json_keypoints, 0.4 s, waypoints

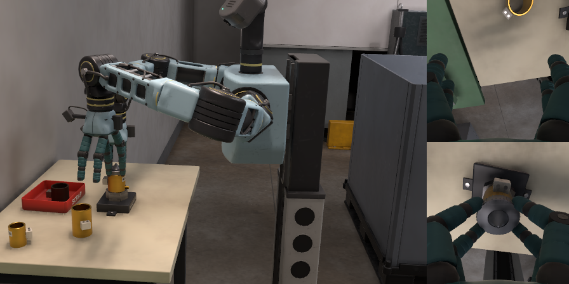R 420 89 962, 0 -1 -100, 12 -99 1, 31, tips 18 -24 130, 19 24 130, -19 25 130, -19 -23 130. L 408 330 1051, 0 0 -100, -27 -96 0, 112, tips 19 66 131, 19 -66 131, -19 -67 131, -19 66 131. Base. Camera 178 1471 1450, -2 -96 -28, -100 1 3
{"right": {"points": [419.8, 89.5, 1081.7, 416.7, 114.0, 961.5, 422.9, 63.4, 961.8], "thumb": [18.3, -23.7, 129.6], "index": [18.6, 23.6, 130.5], "middle": [-18.6, 24.7, 130.3], "ring": [-18.6, -23.3, 130.3]}, "left": {"points": [408.1, 330.0, 1171.4, 390.4, 266.1, 1051.7, 425.9, 392.9, 1051.1], "thumb": [18.5, 66.0, 131.2], "index": [18.6, -66.2, 131.0], "middle": [-18.6, -66.5, 131.1], "ring": [-18.6, 65.9, 131.3]}, "base": [0.0, 0.0, 0.000]}

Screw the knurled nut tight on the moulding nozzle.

{"right": {"points": [419.1, 89.9, 1082.8, 417.2, 114.9, 962.6, 420.8, 63.2, 963.0], "thumb": [18.4, -26.1, 129.6], "index": [18.6, 25.8, 130.5], "middle": [-18.6, 27.0, 130.3], "ring": [-18.6, -25.6, 130.3]}, "left": {"points": [407.4, 328.3, 1171.4, 389.3, 265.3, 1051.2, 425.3, 391.9, 1051.5], "thumb": [18.2, 66.1, 130.9], "index": [18.6, -66.9, 131.0], "ring": [-18.6, 65.8, 131.3]}, "base": [0.2, 0.1, 0.000]}
